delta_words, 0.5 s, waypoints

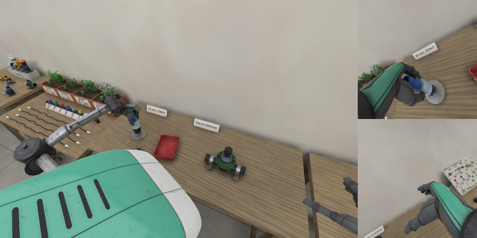R 367 432 175, -19 37 91, 91 -28 31, 96, tips 15 -12 123, 21 106 124, 4 106 125, -13 107 122, -28 104 102. L -276 627 671, -1 100 0, -15 0 -99, 35, tips 16 -21 124, 24 -71 125, 6 -71 125, -10 -40 59, -21 -39 54. Base. Camera 748, -2 68 73, 100 4 0

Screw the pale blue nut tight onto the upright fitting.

R right 1 down 1 tipaway 0 L down 1 cw 62 close 15t501479495i499512497m500510496r500499498l500499498 B500500500
